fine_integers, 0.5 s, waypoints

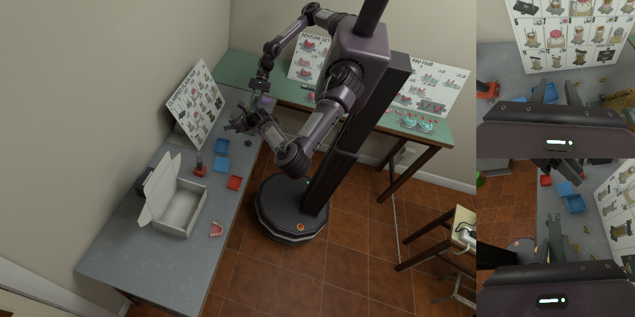R 401 -53 164, 1 71 -71, 100 -1 0, 28. L 477 145 157, 75 -18 -64, -23 -97 0, 37. Base. Camera 233 1018 1039, 12 -61 -78, -95 -30 8
40096,-5297,16353,-17688,-17499,-7347,2757,47716,14465,15736,27403,-3125,12806,3707,0,0,0

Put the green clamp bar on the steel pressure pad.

40085,-5256,15914,-17683,-17488,-7370,4257,47702,14469,15734,27405,-3128,12808,3707,0,-1,-2
